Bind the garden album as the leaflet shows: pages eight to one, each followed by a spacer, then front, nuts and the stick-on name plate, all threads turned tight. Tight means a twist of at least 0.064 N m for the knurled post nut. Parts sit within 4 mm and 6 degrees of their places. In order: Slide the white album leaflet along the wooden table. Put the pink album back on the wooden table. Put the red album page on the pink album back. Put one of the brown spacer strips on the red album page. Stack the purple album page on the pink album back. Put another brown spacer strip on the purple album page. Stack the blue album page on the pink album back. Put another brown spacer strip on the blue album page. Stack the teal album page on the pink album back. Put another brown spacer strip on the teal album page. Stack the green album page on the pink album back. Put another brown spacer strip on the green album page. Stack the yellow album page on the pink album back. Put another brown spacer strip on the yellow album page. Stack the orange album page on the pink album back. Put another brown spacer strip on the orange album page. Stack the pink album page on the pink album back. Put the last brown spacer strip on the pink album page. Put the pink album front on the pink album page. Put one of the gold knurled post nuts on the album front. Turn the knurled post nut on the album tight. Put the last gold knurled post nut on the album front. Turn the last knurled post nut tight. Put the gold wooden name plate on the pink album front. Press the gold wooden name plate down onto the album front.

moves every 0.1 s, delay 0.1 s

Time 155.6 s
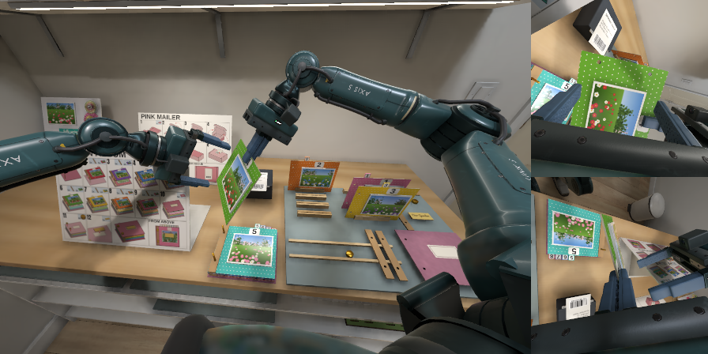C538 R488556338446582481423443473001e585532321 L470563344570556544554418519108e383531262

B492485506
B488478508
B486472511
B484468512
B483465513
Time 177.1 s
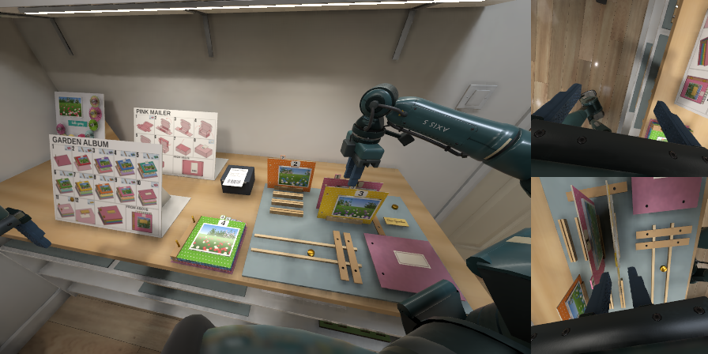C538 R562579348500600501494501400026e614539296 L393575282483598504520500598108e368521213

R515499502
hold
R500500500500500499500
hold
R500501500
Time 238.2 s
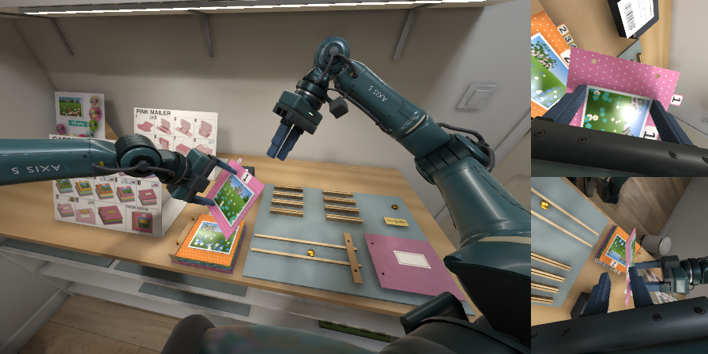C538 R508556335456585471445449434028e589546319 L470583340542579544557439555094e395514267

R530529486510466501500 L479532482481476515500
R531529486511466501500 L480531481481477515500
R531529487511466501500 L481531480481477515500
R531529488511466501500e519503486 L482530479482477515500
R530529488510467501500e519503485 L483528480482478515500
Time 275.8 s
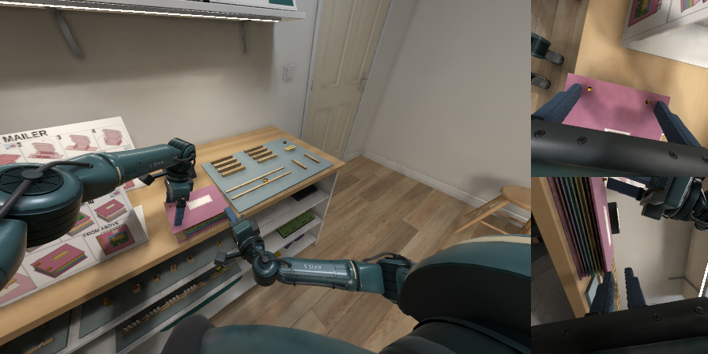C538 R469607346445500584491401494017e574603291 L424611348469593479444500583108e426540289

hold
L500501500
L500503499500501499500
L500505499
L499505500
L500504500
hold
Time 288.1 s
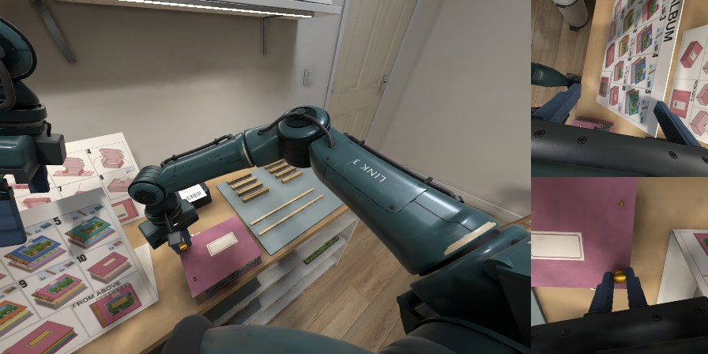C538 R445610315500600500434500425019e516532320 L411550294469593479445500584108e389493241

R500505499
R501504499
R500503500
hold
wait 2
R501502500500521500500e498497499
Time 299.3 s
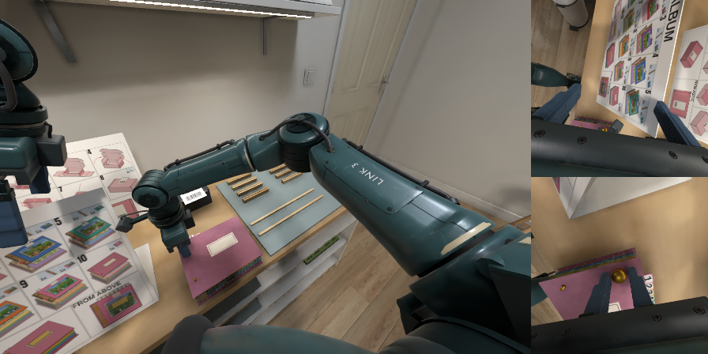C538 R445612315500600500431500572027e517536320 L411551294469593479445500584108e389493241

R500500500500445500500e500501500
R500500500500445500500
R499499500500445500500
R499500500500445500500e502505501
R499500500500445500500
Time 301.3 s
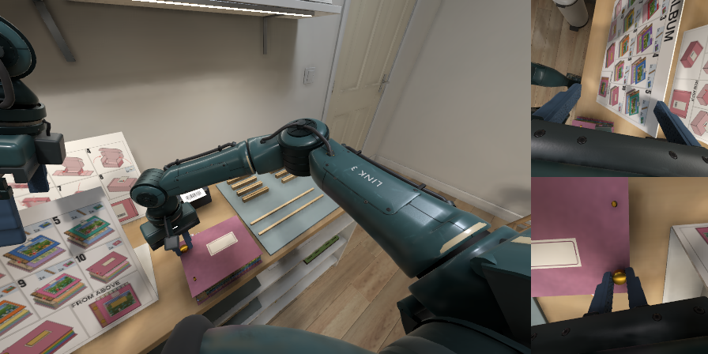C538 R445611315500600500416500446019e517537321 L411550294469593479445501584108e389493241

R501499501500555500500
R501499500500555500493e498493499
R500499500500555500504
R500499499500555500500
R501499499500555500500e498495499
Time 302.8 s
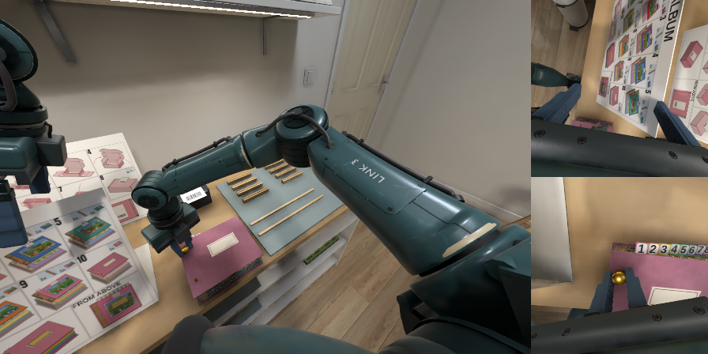C538 R445612314500600500574500568019e515530319 L411551294469593479445501584108e389493241

R499498500500555500500e498492497
R500499500501555500500
R499499499501555500500e496489495
R499498500500555500500
R499498500500551500500e496490495
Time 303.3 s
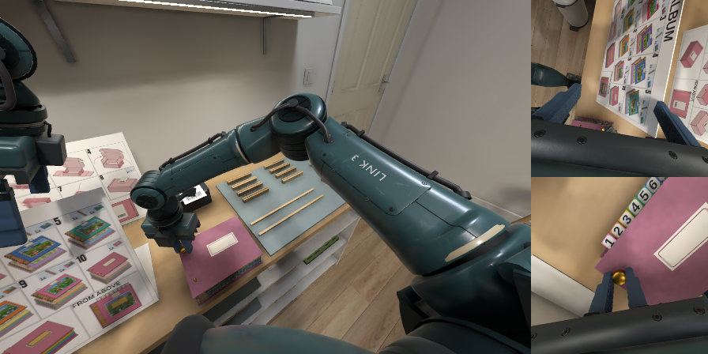C538 R445612314500600500597500475019e513526317 L411551294469593479445501584108e389493241

R500498500500533500500
R500498500500513500500
hold
hold
R500499500500500500500
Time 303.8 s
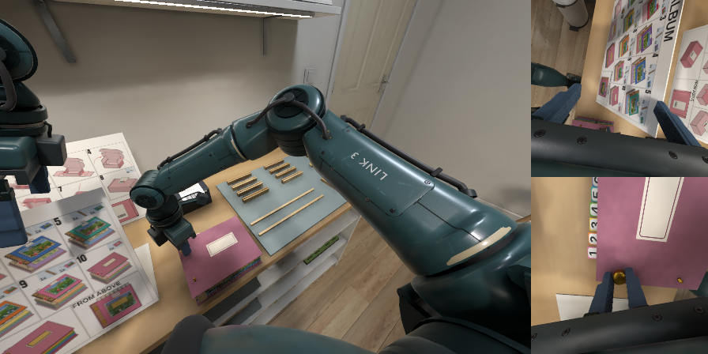C538 R445612314500600500580500440019e512524316 L411551294469593479445501584108e389493241

R500499500500496500510
R500499500500478500508
R501500500500458500500
R501501499500448500500e504507504
R501501499500445500500
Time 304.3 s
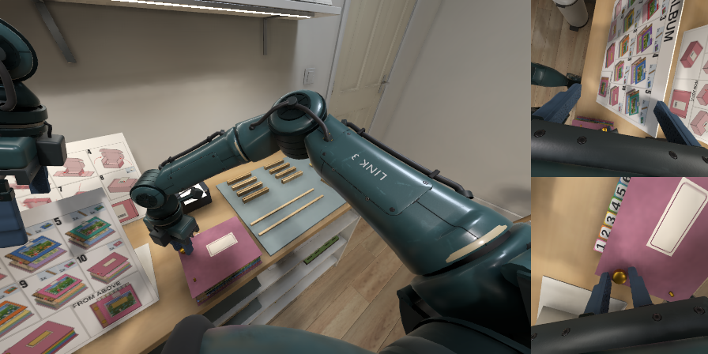C538 R445612314500600500599500485027e513527317 L411551294469593479445501584108e389493241

R501500499500445500500
R501500500500445500500e503507503
R501500501500445500500
R500500500500445500500
R500500500500445499500e501505501
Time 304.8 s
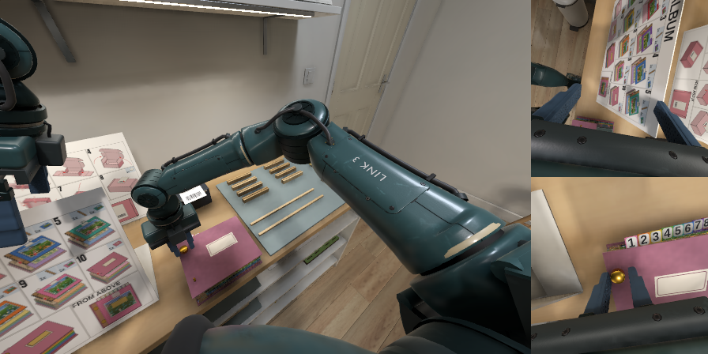C538 R445611314500600500566500575027e516531319 L411551294469593479445501584108e389493241

R500501501500445500500
R500500501500445500500
R501500500500445500500e502506502
R500500500500445500500
R500500500500445500500e500505501
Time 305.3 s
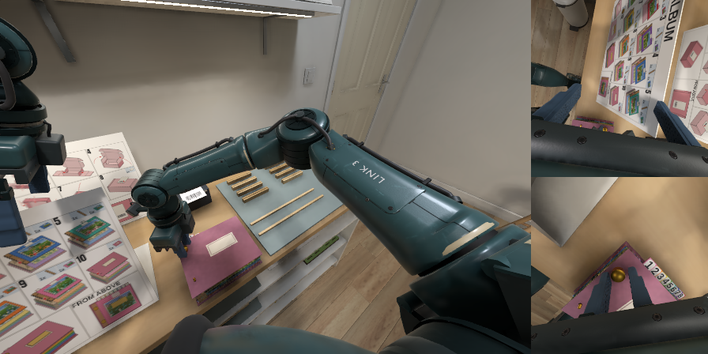C538 R445611315500600500474500596027e516534320 L411551294469593479445500584108e389493241

R500501501500445500500
R500500501500445500500e501504501
R499500500500445500500
R499500500500445500500e499504500
R500501500500445500500
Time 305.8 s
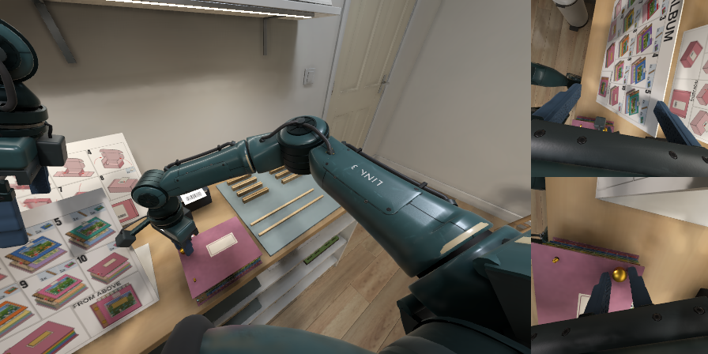C538 R445612315500600500405501531027e517537321 L411551294469593479445500584108e389493242

R500500500500445500500e500501500
R500500500500445500500
R499500500500445500500
R499500500500445500500e502505501
R500500500500445500500
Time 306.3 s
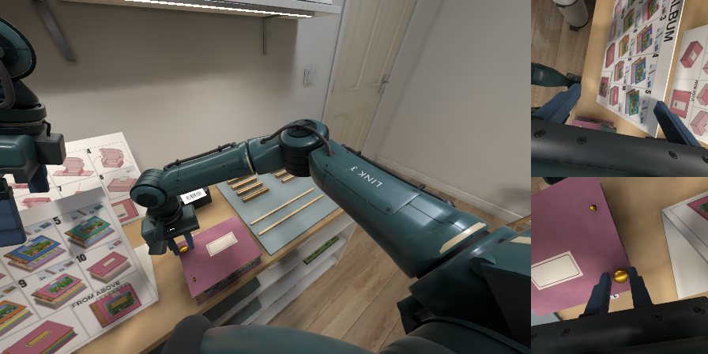C538 R445612315501600500422501437027e517539321 L411551294469593479445500584108e389493241

R500500500500445500500e500501500
R500501499499449500500
R500500499499467500500
R500499500500487500500
hold
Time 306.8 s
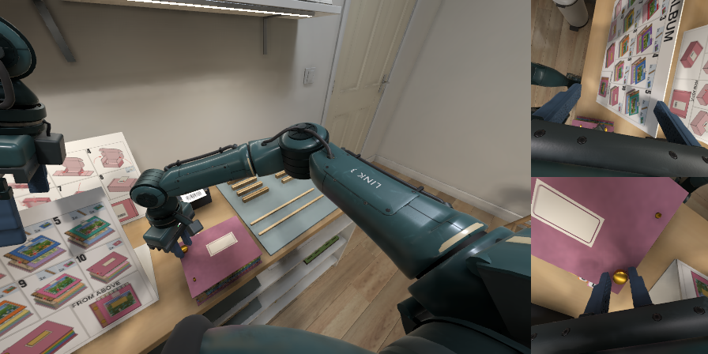C538 R445611315500600500480500402027e517539321 L411550294469593479445501584108e389493241

hold
R500500500500522500486e501497500
R500500500500544500500
R500500500500555500500e498495499
R500500501500555500500
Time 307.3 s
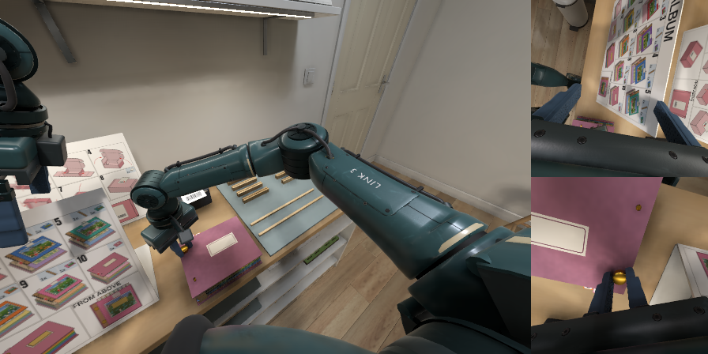C538 R445612315500600500443500418019e517539321 L411551294469593479445500584108e389493242

R501500501500555500500
R501500501501555500492e500497500
R501500501501555500500
R501500500500555500500e498493499
R501500500500555500500
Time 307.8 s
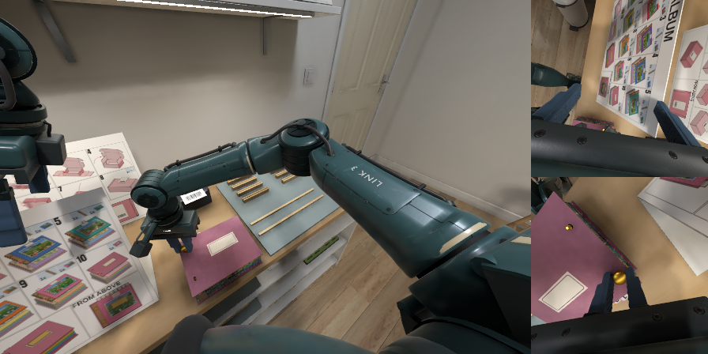C538 R445612315500600500401500512019e517537321 L411551294469593479445500584108e389493241

R501500500500555500500
R501500500500555500500e498496499
R501500499500555500500
R501500499500555500500e499494499
R501500499500555500500
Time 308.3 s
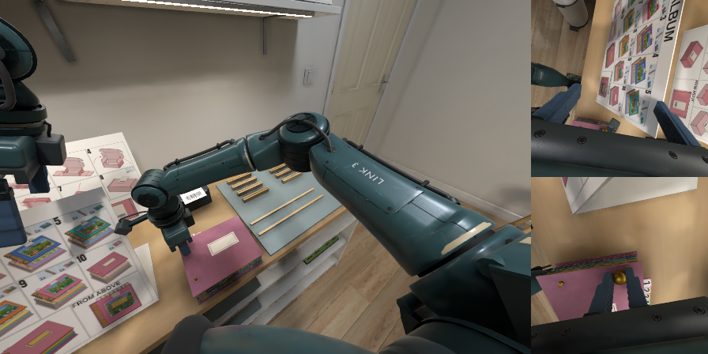C538 R445611315500600500447500585019e517535320 L411551294469593479445501584108e389493241

R500500499500555500500e497494498
R500500499500555500500
R500500499500555500500e496492497
R500499498500555500500
R500499498500555500500
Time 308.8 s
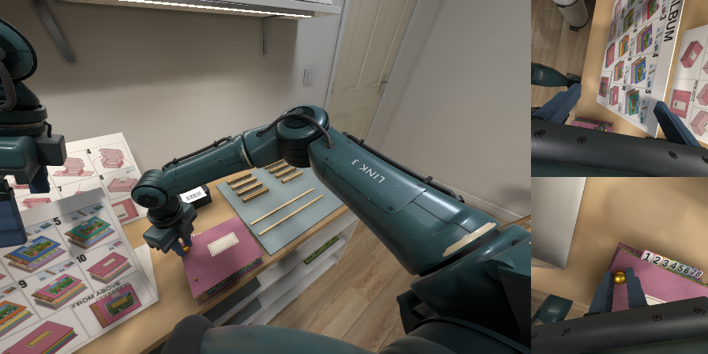C538 R445612315500600500550500586019e515531319 L411551294469593479445501584108e389493241

R499499499500555500500e496493497
R499499500500555500500
R499499500500555500500
R499499500500555500500e496491496
R499499500500555501500
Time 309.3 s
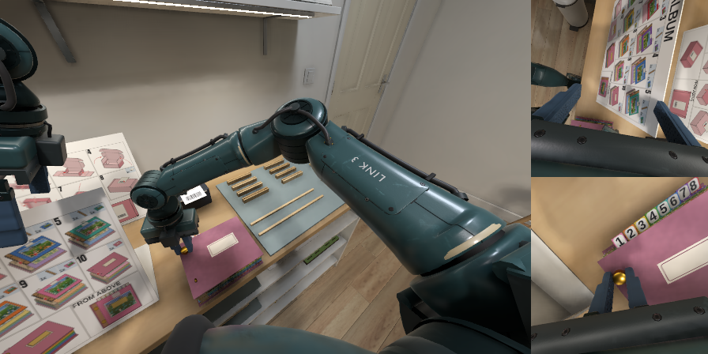C538 R445612314501600500600499505019e514528318 L411551294469593479445500584108e389493241

R499499500501555500500
R499499500500552500500e496490495
R499499501500533500500
R499499501500513500500
hold
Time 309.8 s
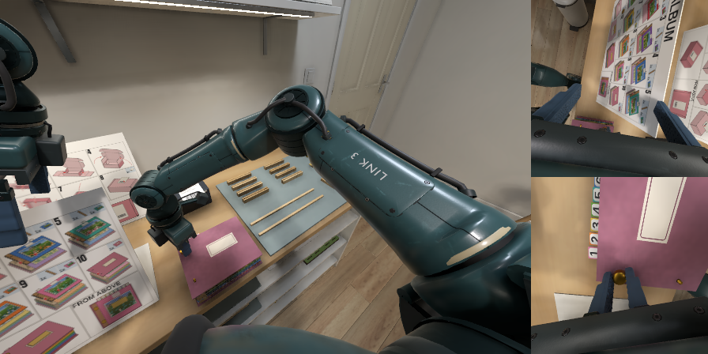C538 R445612314501600500581499441019e512524316 L411551294469593479445501584108e389493241

R500499500
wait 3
R500498500
hold
hold
R501499500500478500510
R501499499500456500508
R501500499500446500500
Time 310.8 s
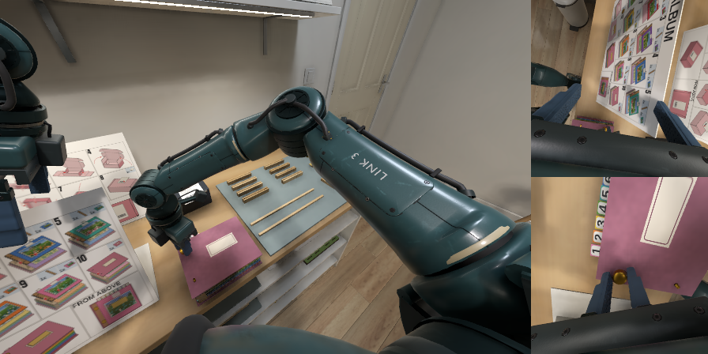C538 R445611314500600500594500467028e513526317 L411551294469593479445500584108e389493241

R501500500500445500500e503506503
R501500500500445500500
R501500500500445500500
R500501500500445500500e503508503
R500501500500445500500
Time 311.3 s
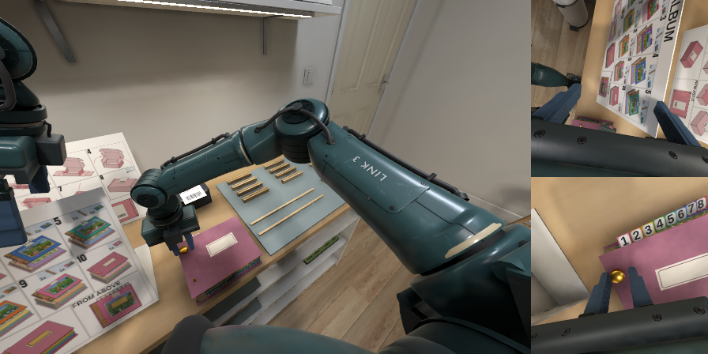C538 R445611314500600500580500560027e515530319 L411551294469593479445501584108e389493241

R500500500500445500500
R501500500500445500500e501506502
R500500501500445500500
R500500501500445500500
R500501500500445500500e500505501
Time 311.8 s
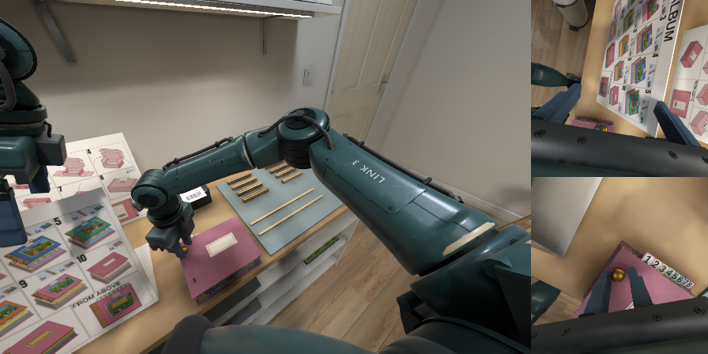C538 R445611315500600500493500600027e517534320 L411551294469593479445500584108e389493241

R500500500500445500500
R500500500500445500500
R500500500500446500500e502504501
R500500501500445500500
R500500500500445500500
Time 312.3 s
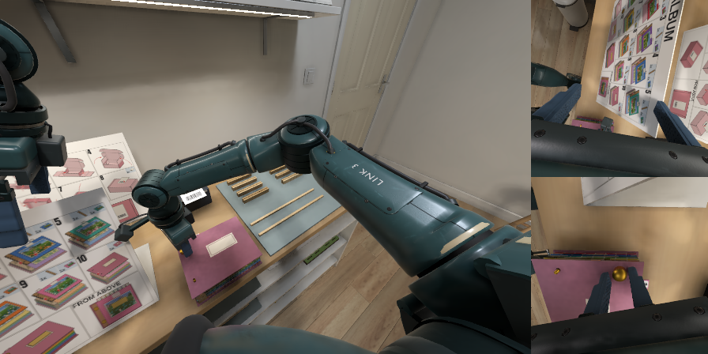C538 R445611315500600500413500549027e517536321 L411551294469593479445501584108e389493241

R500500500500445500500e499502500
R499500500500445500500
R499500500500445500500
R499500500500445500500e500504500
R500500500500445500500
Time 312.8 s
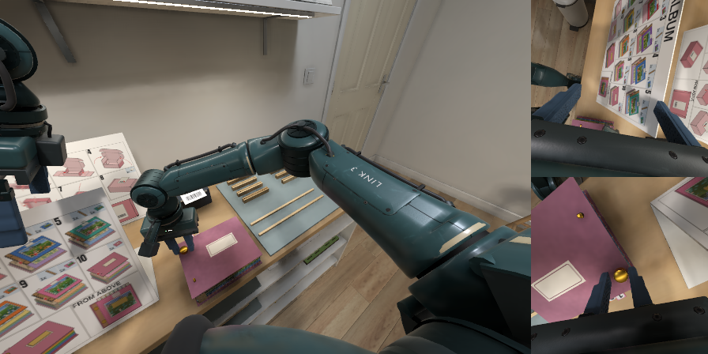C538 R445611315501600500411501454027e517538321 L411551294469593479445500584108e389493241

R500500500500445500500e502503501
R500500499499445500500
R500500500500449500500e501501500
R500501500500467500500
hold
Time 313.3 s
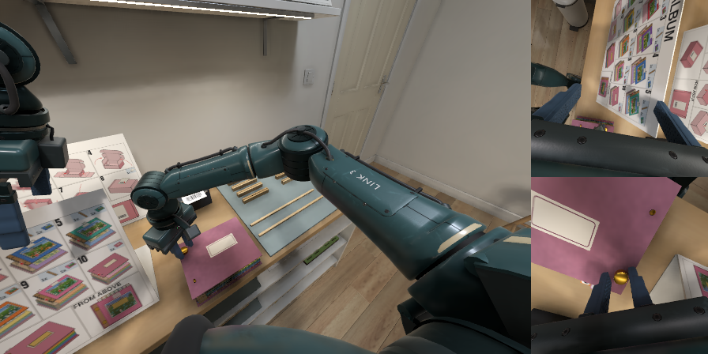C538 R445611315501600500477500403027e517540321 L411551294469593479445501584108e389493241

R500500500500498500500
hold
R500501500500504500486
R500500500500522500500
R500500500500542500500e501497500
